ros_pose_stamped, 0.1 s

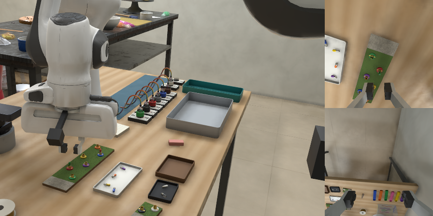R 694 -360 241, 0 0 -100, 0 -100 0, 80. L 228 -32 58, 1 -5 -100, -98 -21 0, 18. Camera 575 -658 444, -21 90 -37, 97 25 7
right_pose: {position: {x: 0.6944, y: -0.3600, z: 0.2406}, orientation: {x: 1.000, y: 0.000, z: 0.000, w: 0.000}}
right_gripper: {position: 0.0800}
left_pose: {position: {x: 0.2275, y: -0.0323, z: 0.0581}, orientation: {x: 0.776, y: -0.630, z: 0.018, w: 0.015}}
left_gripper: {position: 0.0183}

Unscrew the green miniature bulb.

right_pose: {position: {x: 0.6944, y: -0.3598, z: 0.2406}, orientation: {x: 1.000, y: 0.000, z: 0.000, w: 0.000}}
left_pose: {position: {x: 0.2272, y: -0.0354, z: 0.0458}, orientation: {x: 0.777, y: -0.629, z: 0.018, w: 0.015}}
